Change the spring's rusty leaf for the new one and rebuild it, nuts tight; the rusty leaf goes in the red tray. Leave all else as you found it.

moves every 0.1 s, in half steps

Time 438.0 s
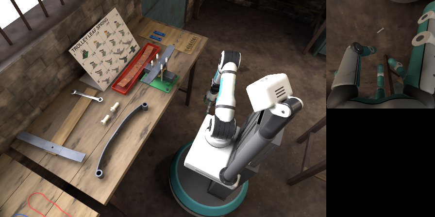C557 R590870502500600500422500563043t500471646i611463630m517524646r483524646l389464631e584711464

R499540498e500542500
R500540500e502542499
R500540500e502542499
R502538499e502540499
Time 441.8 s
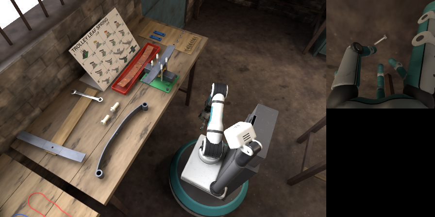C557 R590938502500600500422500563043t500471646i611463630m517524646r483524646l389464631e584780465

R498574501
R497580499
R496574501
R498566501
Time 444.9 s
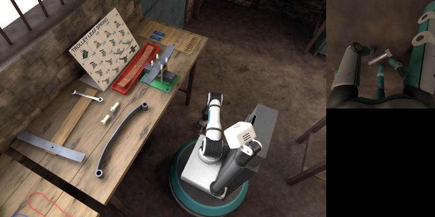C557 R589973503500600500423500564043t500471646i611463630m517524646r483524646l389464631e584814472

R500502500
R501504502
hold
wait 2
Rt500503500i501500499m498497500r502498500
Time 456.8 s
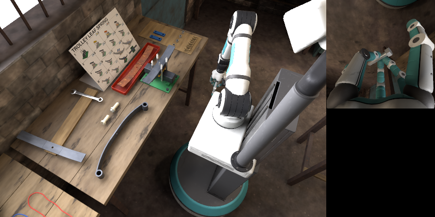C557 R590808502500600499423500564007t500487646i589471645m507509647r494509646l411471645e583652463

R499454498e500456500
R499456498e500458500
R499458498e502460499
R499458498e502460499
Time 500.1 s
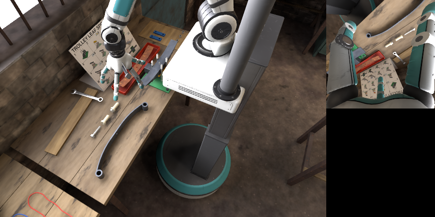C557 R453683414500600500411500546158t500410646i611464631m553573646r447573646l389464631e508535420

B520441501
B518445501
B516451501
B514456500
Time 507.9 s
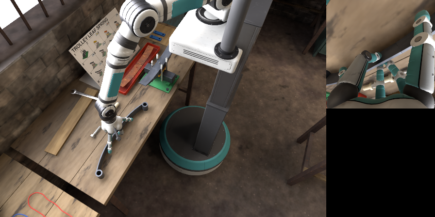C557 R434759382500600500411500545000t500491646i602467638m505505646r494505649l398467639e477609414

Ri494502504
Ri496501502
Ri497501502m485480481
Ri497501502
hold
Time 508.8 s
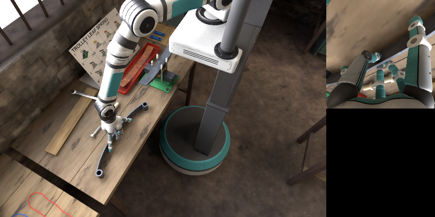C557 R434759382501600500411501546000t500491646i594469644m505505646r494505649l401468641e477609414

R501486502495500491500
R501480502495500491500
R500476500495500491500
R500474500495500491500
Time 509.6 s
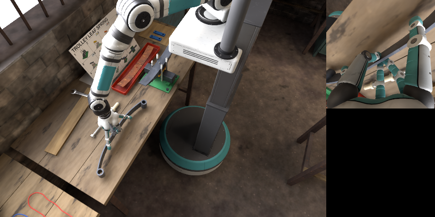C557 R434753382514599493412516545000t500490646i594469644m505505646r495505649l401468641e474607418

R500472500494500489500
R501482502
R501484502496500495500
hold
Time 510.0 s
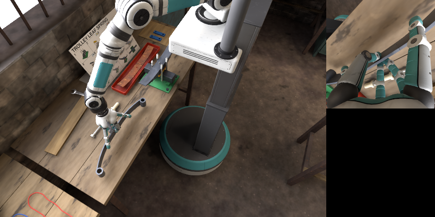C557 R433750382519598490413521544000t500490646i594469644m505505646r495505649l401468641e473606420

hold
hold
hold
hold
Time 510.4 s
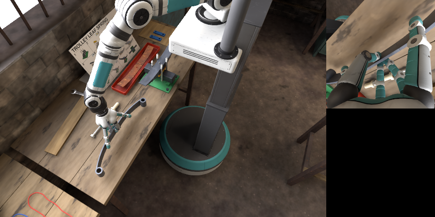C557 R433750382519598490413522544000t500490646i594469644m505505646r495505649l401468641e473606420

R503490501499500496500
R504490501
hold
hold
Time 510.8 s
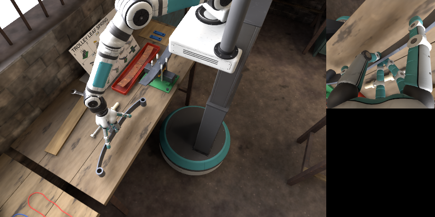C557 R434750382520597489413523544000t500490646i594469644m505505646r495505649l401468641e473607420

hold
R501480502499502498500
R501470502499502496500
R503462501496502495500
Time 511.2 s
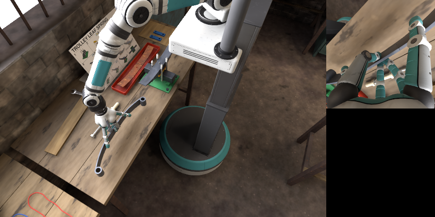C557 R434747382521597489414524545000t500490646i594469644m505505646r495505649l401468641e473605420

R503456503497502492500
R501450502498502494500
R501448502497502492500
R503446503497502492500
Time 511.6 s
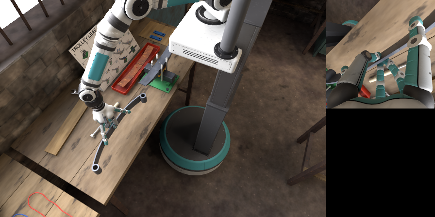C557 R434738382525596487416528546000t500490646i594469644m505505646r495505649l401468641e474599422

R501444502497502492500
R501446502496502493500
R501446502496502493500
R501446504497502492500
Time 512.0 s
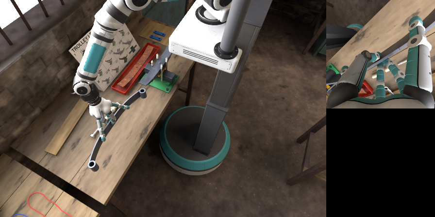C557 R433728382528595485417532546000t500490646i594469644m505505646r495505649l401468641e474592424

R503446501497502492500
R503446501497502492500
R503446503497502492500
R505448509496502493500
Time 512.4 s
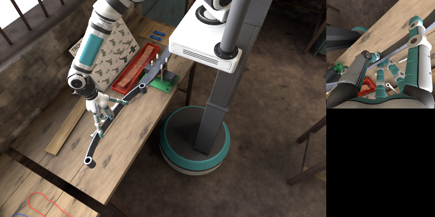C557 R434718382532593483420536547000t500490646i594469644m505505646r495505649l401468641e476586426

R508450516495502491500
R513454525496502489500
R517462532494500489500
R522474539495500491500
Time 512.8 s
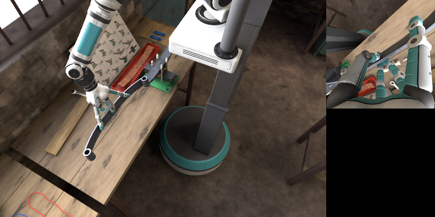C557 R437711388537591480422542547000t500490646i594469644m505505646r495505649l401468641e476580430

R523480543495500491500
R524486545494500489500
R524488545497500491500
R524490545497500491500
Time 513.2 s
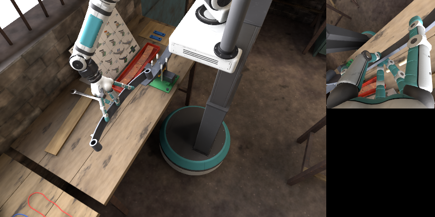C557 R442710397543588478425548546000t500490646i594469644m505505646r495505649l401468641e476576435

R526490544495500491500
R526490546495500491500
R524490545495500491500
R524490545497500491500
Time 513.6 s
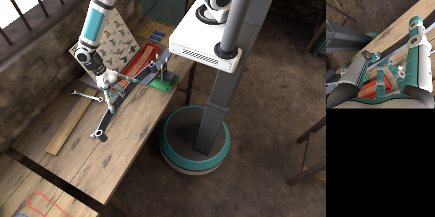C557 R447710407547584475428554544000t500490646i594469644m505505646r495505649l401468641e475574441

R526490546497500491500
R526490546495500491500
R524490545495500491500
R524490545495500491500
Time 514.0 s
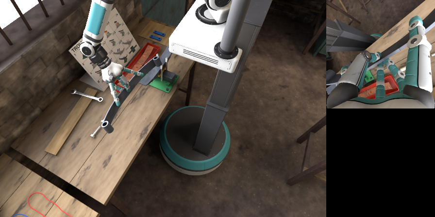C557 R452709416552581472431559543000t500490646i594469644m505505646r495505649l401468641e474572447

R524490545497500491500
R524490547497498491500
R524490545495498491500i501500499r519474475
R526492544496500493500
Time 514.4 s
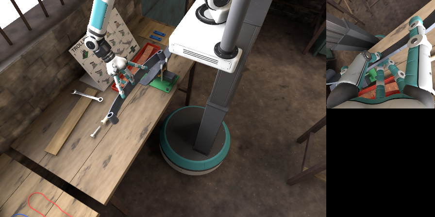C557 R457709426556577470434564541000t500490646i594470643m505505646r495505649l401468641e473572452

R526492546496500493500
R526492544497500491500i498501501
R526492544497500491500
R524492545496500493500
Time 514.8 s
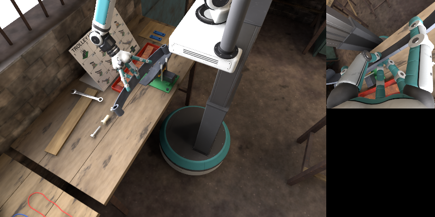C557 R463708435560574468438568539000t500490646i593470644m505505646r495505649l401468641e473572459

R524492545496500493500i498501501
R526494546497500491500
R526494546497500491500
R526494544496500493500i498500501
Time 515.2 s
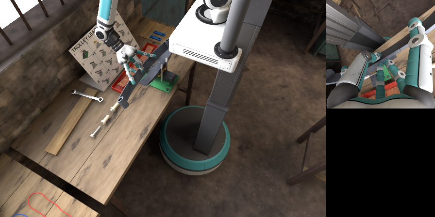C557 R468708445563570466441572538000t500490646i592471644m505505646r495505649l401468641e472572465

R526494544496498493500
R526494544497498492500
R524494545497500492500
R526494544496500493500
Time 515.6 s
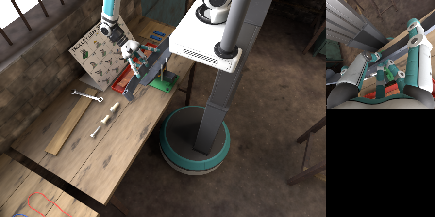C557 R473709454566566465444575536000t500491646i590471645m505505646r495505649l401468641e472573472

R526496544496500493500
R526496544497500492500t500527479m484480480r520473474
R526496544497500492500
R526496544496500493500
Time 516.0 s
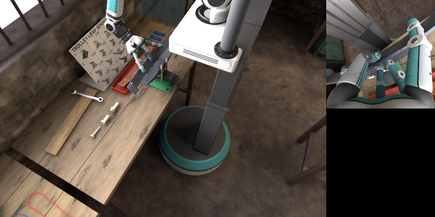C557 R479709464569562463448578534000t500491646i590471645m505505646r494505649l401468641e472575479

R526496544496498493500
R526494544497498492500
R526496544497500492500
R526496544496500493500
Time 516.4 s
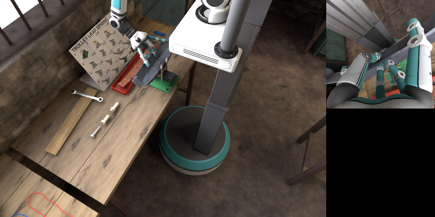C557 R484710473572558462451581532000t500491646i590471645m504505646r494506649l401468641e472577487

R526496544496500493500t499526480r520474475
R526496544498500494500
R525496542498500494500
R525496542496498493500
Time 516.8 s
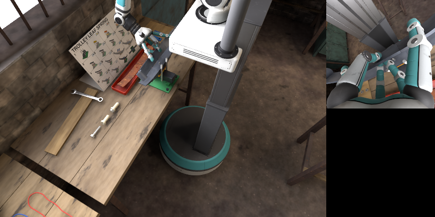C557 R490710483574555461454584530000t500491646i590471645m504505646r494506649l401468641e474579494

R524496540496498493500r521473474
R515496526
hold
hold
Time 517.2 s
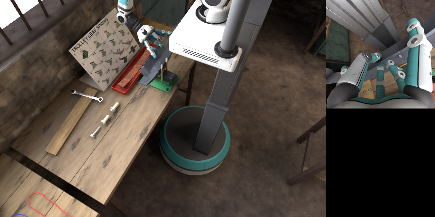C557 R492710487575553460456585529000t500491646i590471645m504505646r494506649l401468641e475580499

hold
hold
Rt499525481m483480480
R508494512499500498500
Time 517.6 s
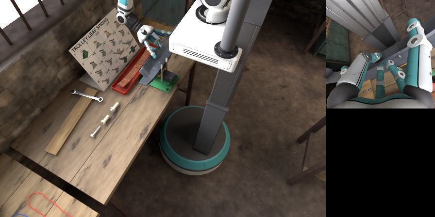C557 R492710487575553461456585529000t500491646i590471645m504505646r494506649l401468641e475580499

R517494530498500494500
R524496540496500493500
R526496544496500495500
R524496540498500494500
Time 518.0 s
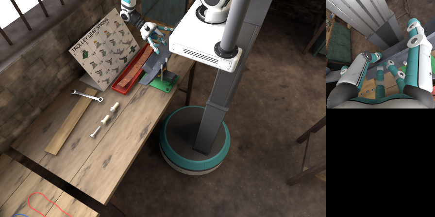C557 R497710496577549459459587528000t500491646i590471645m504506646r494505649l401468641e477582505

R520496533498500494500
R515496526496500495500t499524482m484479479r522474474
R511494520
R508494512
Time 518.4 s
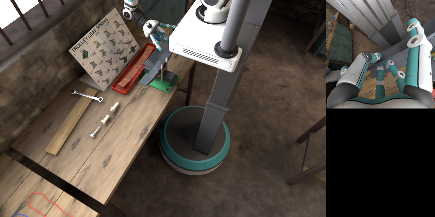C557 R500711501578547458461588527000t500491646i590471645m504506646r494506649l401468641e479585510

hold
hold
hold
R503494501499500498500
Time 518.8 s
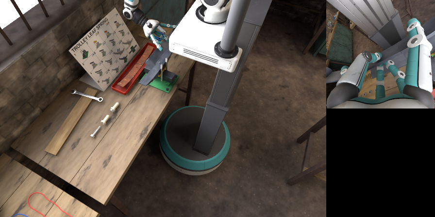C557 R500711501578547459461588527000t500491646i590471645m504506646r494506649l401468641e479584510

Rt499524482m483479478
Rt499524482
R500496500499498498500t499524482r523473473
R500500500t499524482
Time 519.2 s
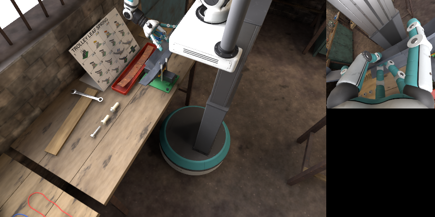C557 R500711501579546459462589526000t500491646i590471645m504506646r494506649l401468641e479585510

R500506500499498496500t499524482
R502508499496496495500t498524482m483479478
R501510497496496495500t498524482r523474473
R501510497498496494500t498523482
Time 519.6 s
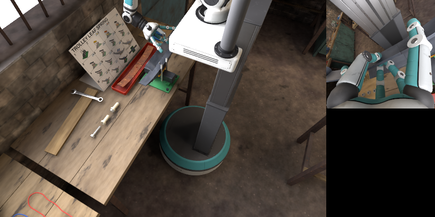C557 R500714501581543460464590524000t500492646i590471645m504506646r494506649l401468641e477589510

R499508498499496496500t498523483r523474474
R500506500497498497500t498523483
R502502499t498523483m482479478
R503496501499498498500t498523483
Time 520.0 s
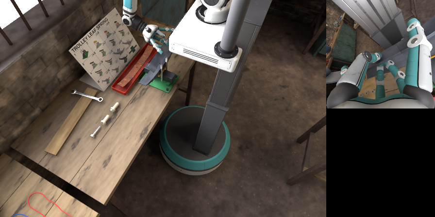C557 R500716500582541461465591522000t500492646i590471645m504506646r494506649l401468641e475593509

Rt498523483r523474473
R502494499t498523483
Rt498523483
Rt498523483
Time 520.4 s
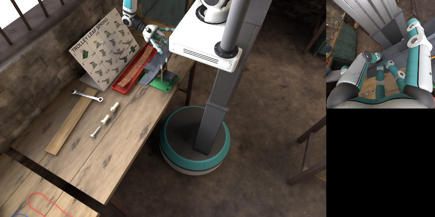C557 R500716500583541462465591523000t500492646i590471645m504506646r494506649l401468641e475593509

Rt498523483
R501496502t498522484m482478477
R501500502500502500500t498522484
R500504500t498522484
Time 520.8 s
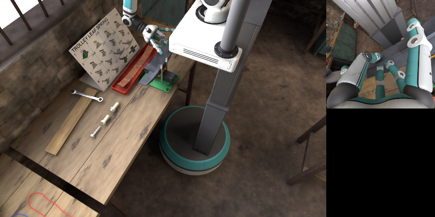C557 R500717501582542461465591523000t500492646i590471645m504506646r494506649l401468641e475593509

R500506500t498522484
R500506500t498522484
R503504501t498522484r524474473
R503504501t498522484r524473472
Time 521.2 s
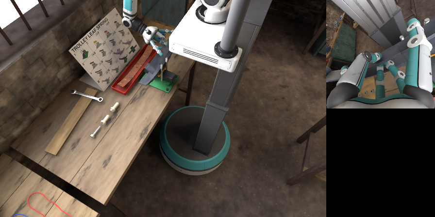C557 R500719501582542461465591523000t500492646i590471645m504506646r494506649l401468641e475596509

R503504501t498522484
R500504500t498522484
R500504500t498522485r524474473
R502504499t497522485
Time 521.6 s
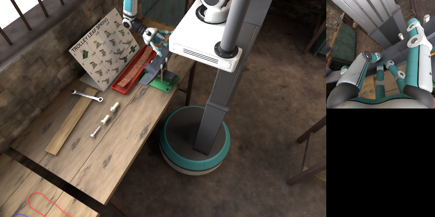C557 R500722500582542461465591523000t500492646i590471645m504506646r494506649l401468641e474598510

R504504501t497522485
R503500501t497522484
Rt497522484
Rt497522484r524474472
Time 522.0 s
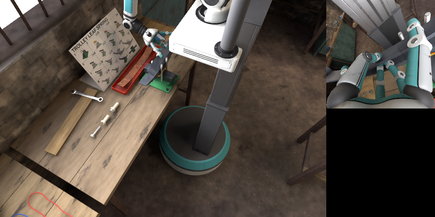C557 R500723501582542461465591523000t500492646i590471645m504506646r494506649l401468641e474599510

Rt497522484
Rt497522484m481478476
Rt497522484
Rt497522484
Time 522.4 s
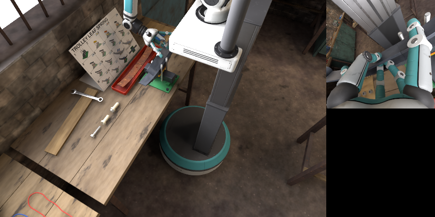C557 R500723501582542461465591523000t500492646i590471645m504506646r494506649l401468641e474599510

Rt497522484
Rt497521484
R502496499t497521484r525474472
R503498501498500501500t497521484
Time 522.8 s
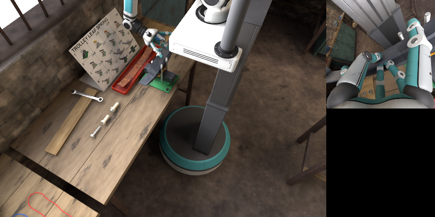C557 R500723500582542461465591523000t500492646i590471645m504506646r494506649l401468641e474599510

R501498502t497521485
R501500502499500503500t497521485
R502500499t497521485
R502500499499500503500t497521485
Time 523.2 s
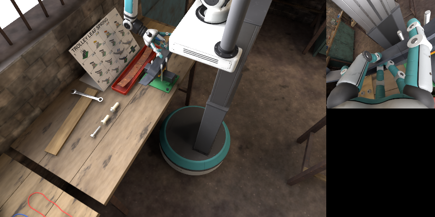C557 R500724500581543461463590523000t500492646i590471645m503506646r494506649l401468641e474599510

R502500499499500504500t497521485r525474471
R503500501t497521485
R503500501499500503500t497521485r527473470
R501500502499500503500t497521485
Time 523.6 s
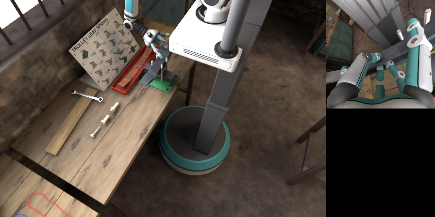C557 R500725500580545461460589522000t500492646i590471645m503506646r494505649l401468641e474599510

Rt497520486
R501498502t497520486
Rt497520486r527473469
Rt497521485m486479481
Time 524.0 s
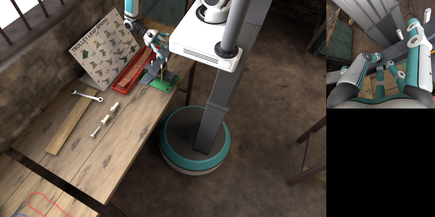C557 R500725500580546461460589522000t500492646i590471645m504506646r494505649l401468641e474599510

Rt497521485
Rt496521485m486479480
Rt496521485m485479480
Rt496521486
Rt496520486r528474469
Rt496520486
Rt496521486
Rt496520486m484479480
R502498499499500503500t496520485m484479479
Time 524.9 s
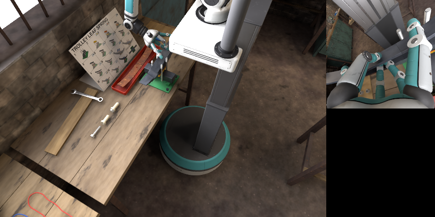C557 R500725501580546461460589523000t500492646i590471645m504506646r494505649l401468641e474599510

R502500499499500504500t496520485
R501500502499502504500t496520486r528474468
R501502502499502504500t496520486
R500502500499500504500t496520486
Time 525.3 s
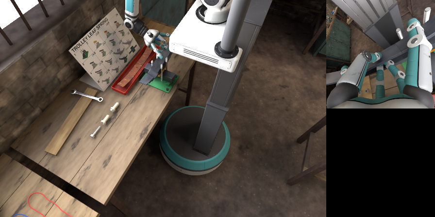C557 R500726500578548460458588523000t500491646i590471645m504505646r494505648l401468641e475598511

R500502500499500504500t499525481m485480481r520476477
R500502500499500504500t499526480
R500502500t497523484m486479480r523474473
R500502500499500503500t497522484
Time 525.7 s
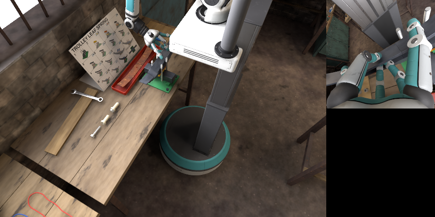C557 R500726500577549461456587522000t500492645i590471645m504505646r494505649l401468641e475597511

R503502501t497522485r524474472
Rt497522485
Rt497522485
R502500499t497522485
Rt497521486r523476475
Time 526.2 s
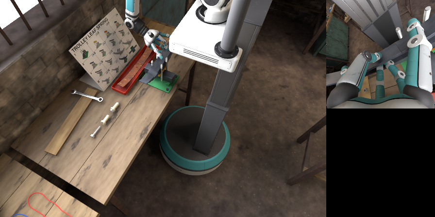C557 R500727501577550460456587522000t500491646i590471645m504505645r494504649l401468641e475598511

Rt497518489m488482484r521479479
Rt497515491m489484486r519481482
Rt498514492m490486488r517483484
Rt498513492m491487489r516484485
Rt498512493m491488490r516484486
